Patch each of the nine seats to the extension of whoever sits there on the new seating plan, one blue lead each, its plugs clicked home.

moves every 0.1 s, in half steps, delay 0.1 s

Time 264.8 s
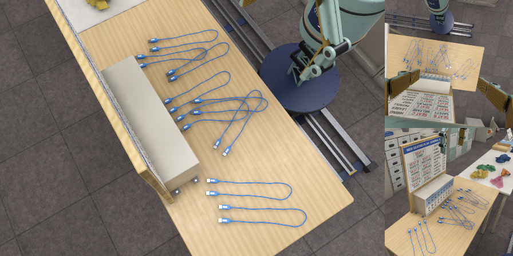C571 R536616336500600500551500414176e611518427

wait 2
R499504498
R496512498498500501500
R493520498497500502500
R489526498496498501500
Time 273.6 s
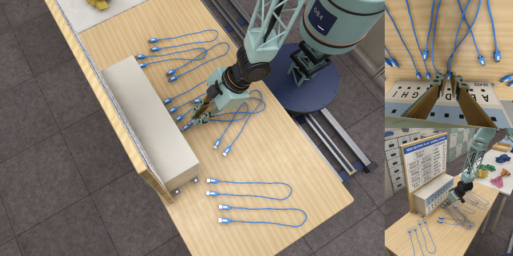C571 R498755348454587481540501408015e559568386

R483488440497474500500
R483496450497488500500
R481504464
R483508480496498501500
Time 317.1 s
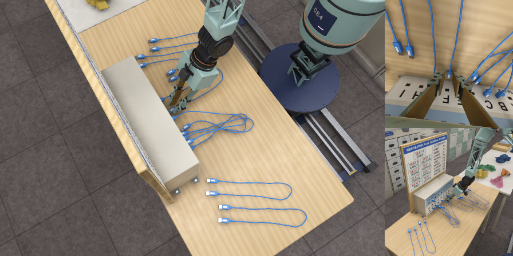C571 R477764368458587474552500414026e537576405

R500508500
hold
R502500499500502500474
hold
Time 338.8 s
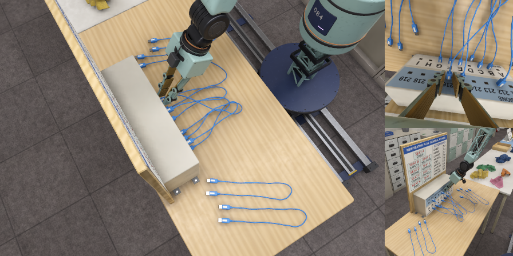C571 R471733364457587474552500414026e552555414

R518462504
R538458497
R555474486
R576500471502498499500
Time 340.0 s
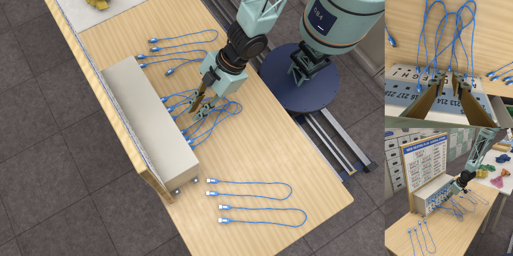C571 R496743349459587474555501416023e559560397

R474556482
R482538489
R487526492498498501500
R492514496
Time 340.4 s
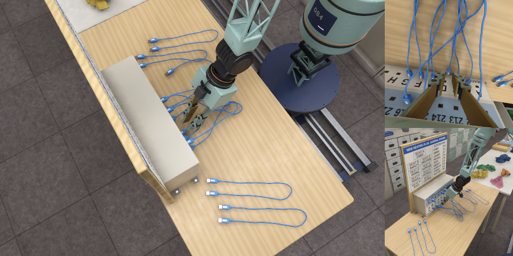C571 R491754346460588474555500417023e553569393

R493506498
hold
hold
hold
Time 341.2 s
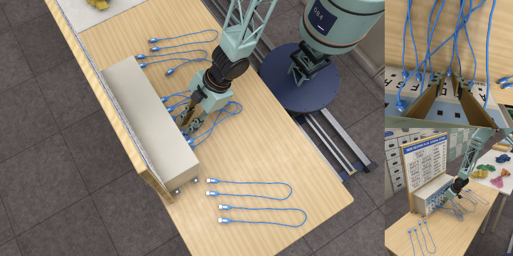C571 R488760344460588474554500416023e550575390

R492514496
R495510496
hold
hold
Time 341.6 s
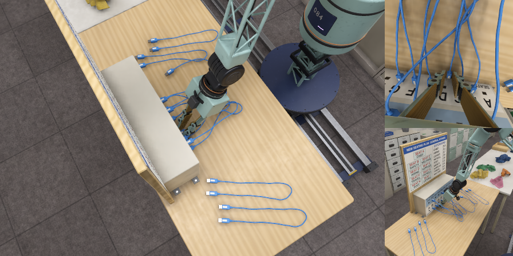C571 R486763343460588474554500416023e548577389

R500500500500500500477
R500500500
hold
hold
hold
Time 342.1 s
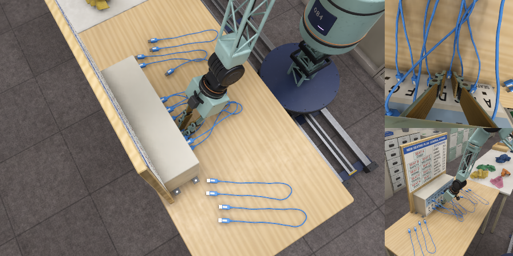C571 R486763343460588474554500416015e548577389

hold
hold
hold
R510482507498500501500
R522460513497500502500
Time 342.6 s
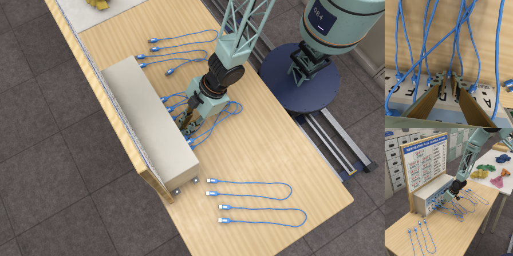C571 R487762344460588474554500416015e549576389

R532430516493502510500
R531416512490504517500
R526414498489504518500
R521420484490504517500
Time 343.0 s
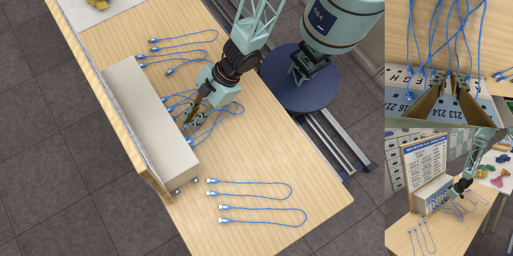C571 R493746346450581468553499415015e558563393

R514438472494504515500
R510450470494502512500
R506464471494502509500
R499476476
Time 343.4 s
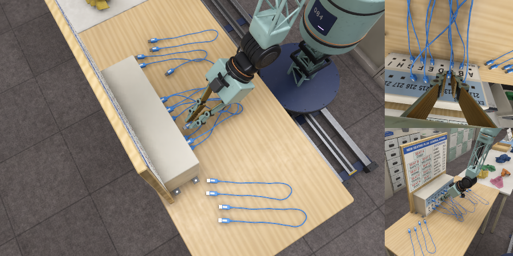C571 R495735340443575466551500414015e566558392

R494488482
R489498488
R491502494
R493500498498500501500
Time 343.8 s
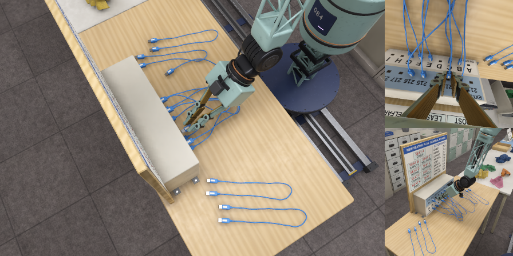C571 R494733337443575466551500414015e567558391

R497500500
hold
hold
hold
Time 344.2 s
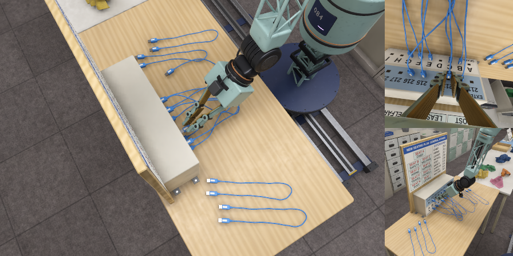C571 R493733337442574466551500414015e567558391

R498500497
R495498496
R491498494
R487498492
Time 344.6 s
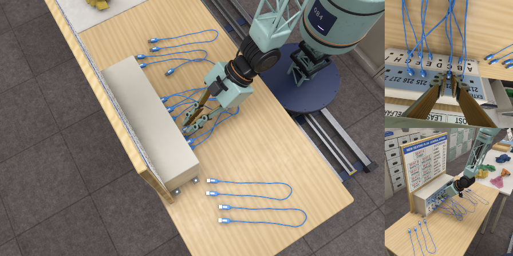C571 R492733336442574466551500414015e566558391

R486500491
R483500490
R480500487
R479500486
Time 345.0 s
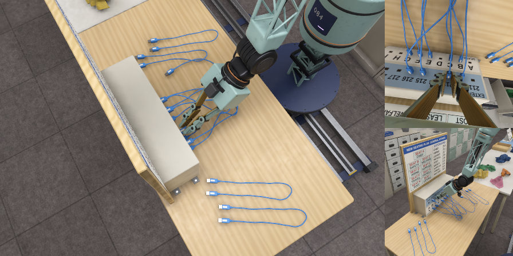C571 R490733335443575466551500414015e566558391

hold
hold
R487500492
hold
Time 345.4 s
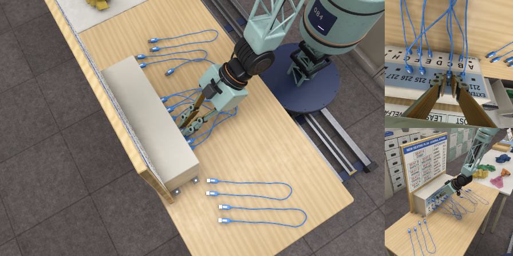C571 R489733334443575466551500414015e565558391

R488500494
R495500496
R501500502498500504511
R503500500
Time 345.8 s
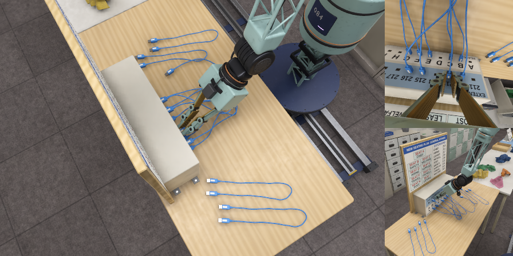C571 R489733334443574466551500414015e565559391

hold
R501500502
R502498503
R514482509
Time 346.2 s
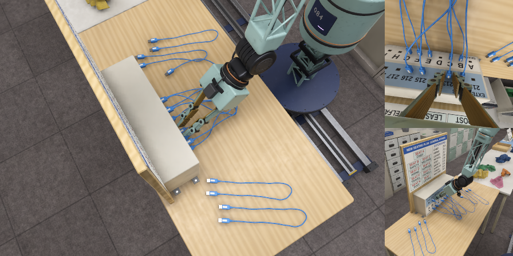C571 R489733335442574466551500414026e566559391

R530462517
R545446523500504497500
R550442520502510496500
R550462497504510495500
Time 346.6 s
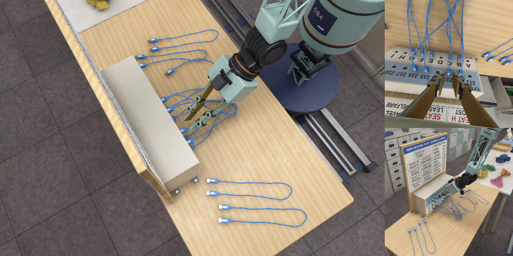C571 R498723339442574467549499413026e574549396

R546490468504512495500
R537524437502514493500
R536540415502518493500
R534546409502520493500
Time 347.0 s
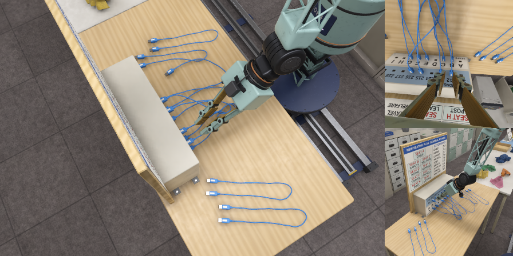C571 R506725328442577474540498408026e582551386

R534544412502520493500
R533540418502518493500
R531542419502518493500
R531542419502518493500
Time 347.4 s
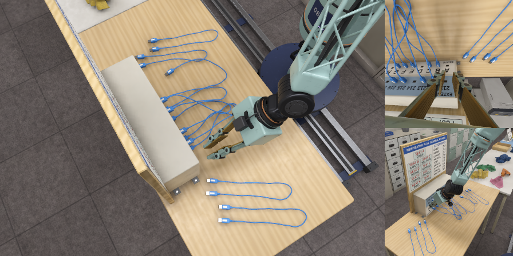C571 R513735310444581484526499404026e588561370

R530540417500518493500
R531542414500518493500
R534544409500518493500
R536548405501518494500
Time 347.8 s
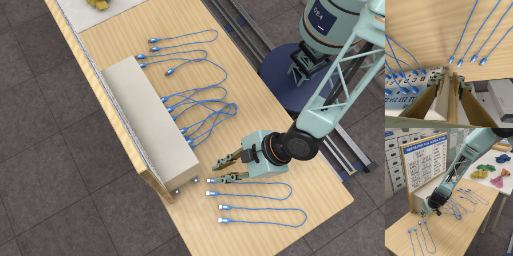C571 R519744291447584493512500401026e593574356

R534546412501516494500
R531542419499514496500
R522538436498510497500
R515536454496506498500
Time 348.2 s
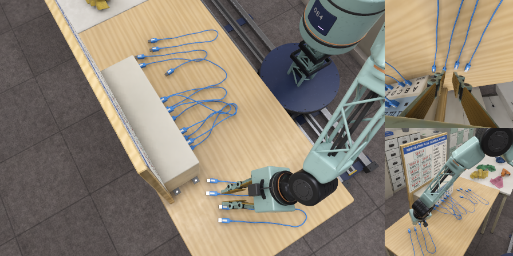C571 R526753274450586501501502400026e597590344

R506534475
R502526489
R500516497
R500508500
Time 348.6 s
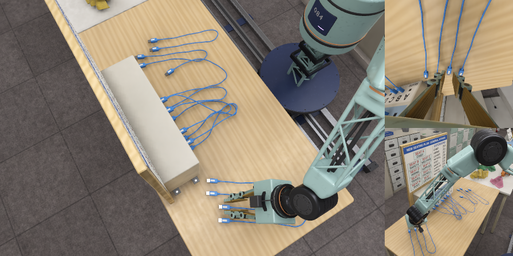C571 R527759271450587501499501400026e597595341

hold
hold
hold
R500514500500506500500
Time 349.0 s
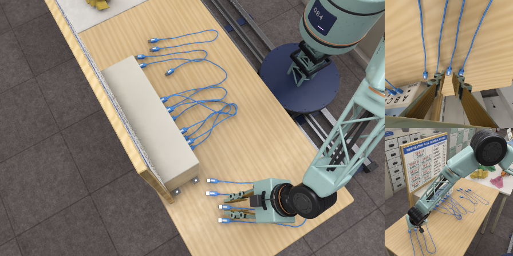C571 R527759271450587500500500400026e597595341

R500528500500510500500
R500532500
R500522500500504500500
R500512500
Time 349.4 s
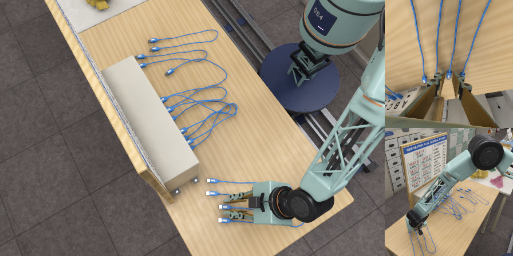C571 R527764271450587503494500400026e597600339

R500510500
hold
hold
hold
R500500500500500500474
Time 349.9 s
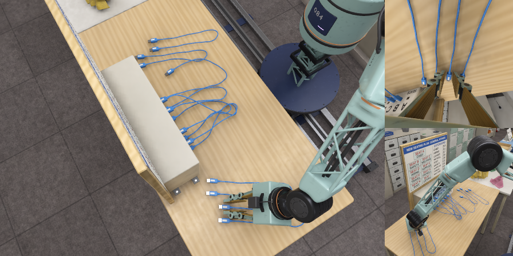C571 R527765271450587503494500400026e597601338

hold
hold
hold
hold
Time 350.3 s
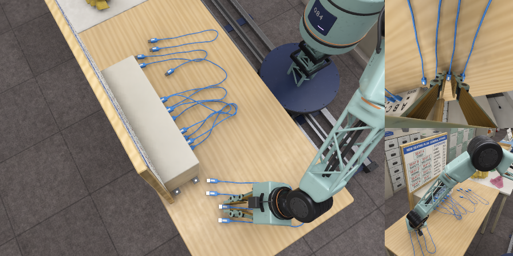C571 R527765271450587503494500400015e597601338

hold
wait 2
R513486510500498500500
R522472523500494500500
R518462541500488500500
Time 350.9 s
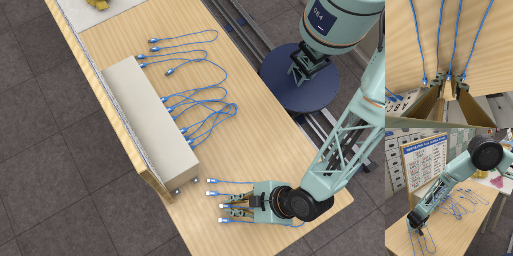C571 R529763273450586501496499400015e598597340

R501468557502484499500
R474478572502476499500
R456484581503468498500
R451490577502468496500
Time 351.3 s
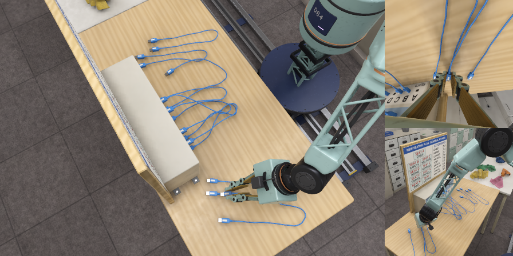C571 R526757286449586492515500401015e594584349

R456492568500470497500
R463492560502474499500
R467494555502476499500
R468494554502478499500
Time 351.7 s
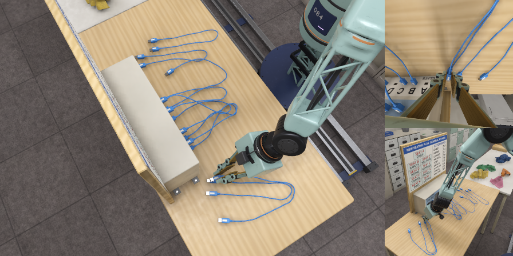C571 R518756299453587482535500406015e584577360

R467494555502480499500
R465492556502480499500
R463494558502482499500
R468496554500486500500
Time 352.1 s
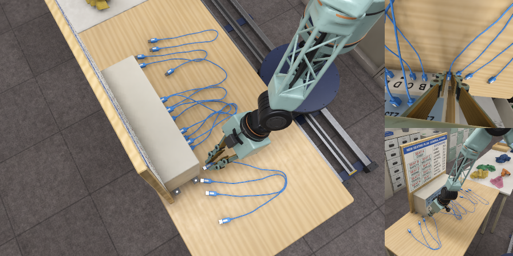C571 R510754311456587476548500412015e574572369

R472500546
R476506528500498500500
R482512509
R488512497
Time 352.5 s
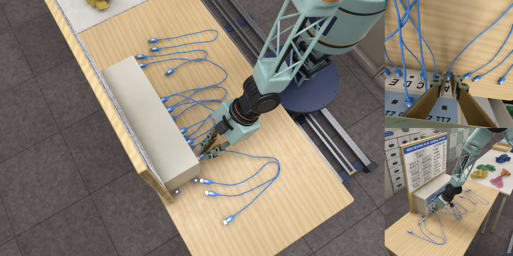C571 R505755318458587474551499414015e569572374

R492508496
R496500498501500502500
hold
hold
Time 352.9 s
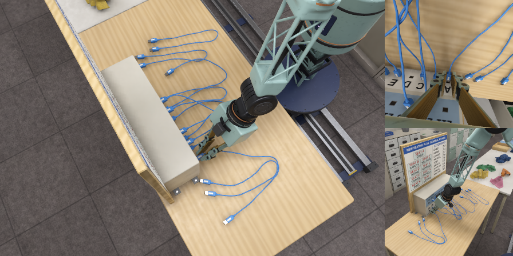C571 R504756317457587475551500414015e568573373

R499500498
R498502497
R494500495
R490500493
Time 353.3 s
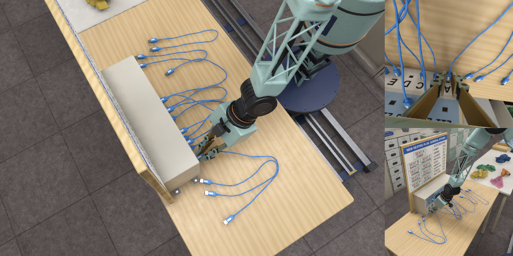C571 R504756316457587475551501414015e568573373

R487500492
R486500491
R482500489498498501500
R479500486
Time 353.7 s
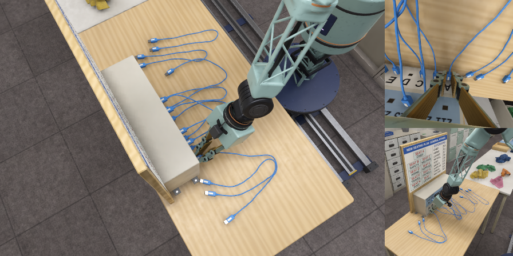C571 R502756315458587475551500414015e567574373

R478500487
R480500487
hold
hold
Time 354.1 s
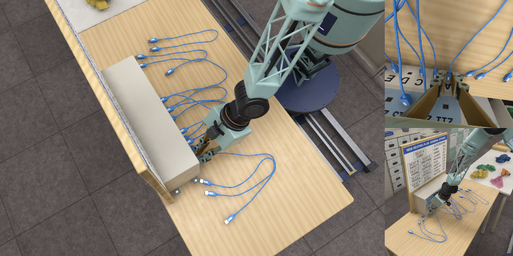C571 R500756315459588475552500414015e566574373

R492500493
R499500498498500504511
R499500498
hold
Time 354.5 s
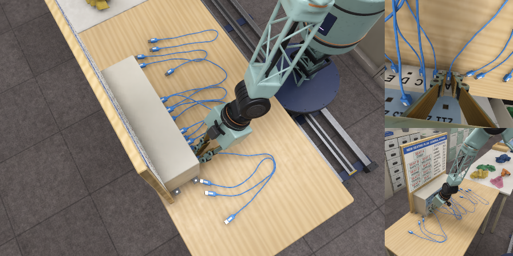C571 R500756315458587475552500414015e567574373

hold
hold
R503500500
R503496500
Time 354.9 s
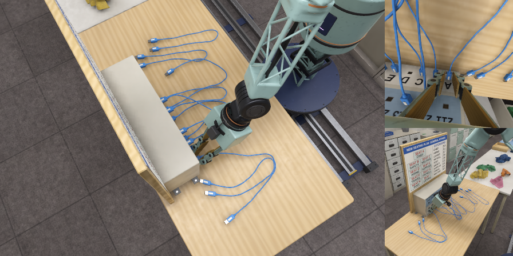C571 R500756314457587475552500414026e567575373

R508478501
R513462500500502500500
R516464491500510500500
R516480481500516500500
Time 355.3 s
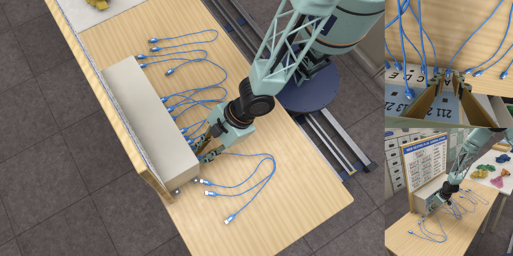C571 R503750314457587475549500413026e571570374

R518492474500520500500
R518496474500524500500
R517504470501528502500
R515510466501532502500
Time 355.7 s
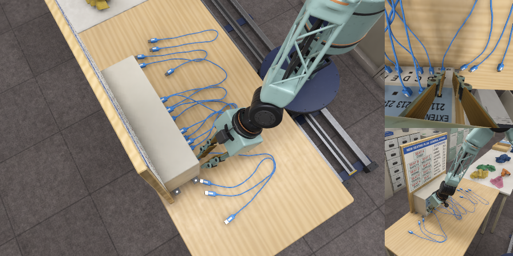C571 R506749308453587483534499406026e577571368

R516512465501536502500
R518512464500538500500
R518516461500540500500
R517516460501540502500
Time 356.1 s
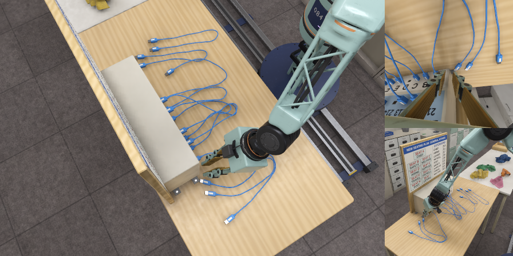C571 R509752301451587496507499400026e583578359

R514522459501538502500
R510528463501532502500
R502530476500520503500
R494524489498510501500
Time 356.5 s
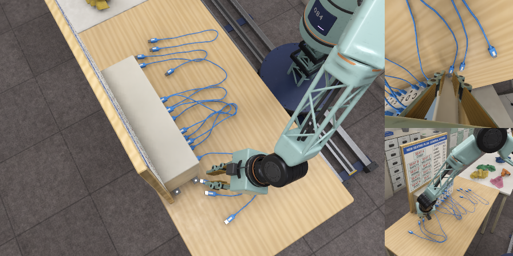C571 R512757293451587509484501401026e586589350

R492516499
R493508500
hold
hold
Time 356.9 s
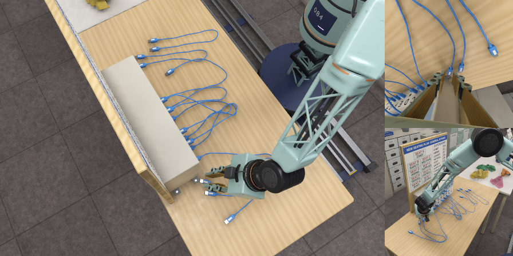C571 R510759293451587509483500402026e585592349

hold
hold
R500514500500508500500
R500526500500516500500
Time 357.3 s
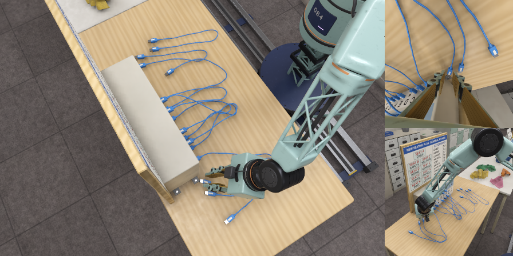C571 R510760293451587509481500402026e584592348

R499532498501514502500
R499522498501508502500
R500512500
R500508500
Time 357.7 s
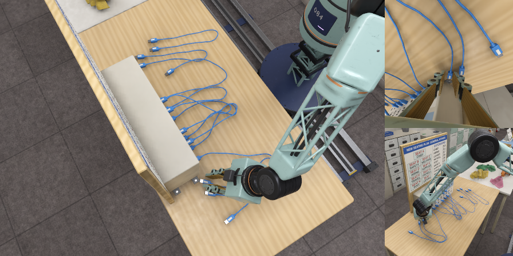C571 R510765293452587514474501404026e584598346

hold
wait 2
R500500500500500500474
hold
hold
